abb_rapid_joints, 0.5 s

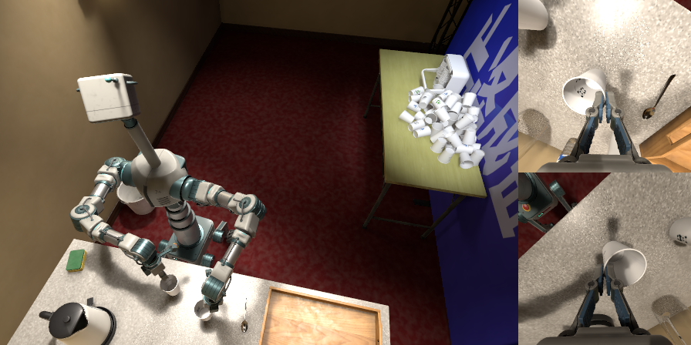R joints 114 -13 -89 71 104 -84 114, 434 221 258, 8 14 -99, 48 86 16, 3. L joints -18 122 18 91 126 -75 39, 482 462 258, 8 -14 -99, -50 85 -16, 3. Torso joints 272. Base. Camera 712 746 1534, -57 -19 -80, -30 95 -1
T_ROB_R: MoveAbsJ [114.2,-12.7,-88.8,71.5,103.6,-84.0,114.1], vmax, fine, tool0;
T_ROB_R: g_MoveTo 3.0;
T_ROB_L: MoveAbsJ [-17.6,122.3,17.9,91.0,126.3,-75.4,39.1], vmax, fine, tool0;
T_ROB_L: g_MoveTo 3.4;
Set_torso [272.2];
Set_base [0.0,0.0,0.0];

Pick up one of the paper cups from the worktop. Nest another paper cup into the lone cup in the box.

T_ROB_R: MoveAbsJ [120.7,-7.8,-85.4,72.9,108.7,-89.2,116.8], vmax, fine, tool0;
T_ROB_R: g_MoveTo 0.0;
T_ROB_L: MoveAbsJ [-12.0,127.1,20.2,91.1,130.8,-81.2,45.8], vmax, fine, tool0;
T_ROB_L: g_MoveTo 0.0;
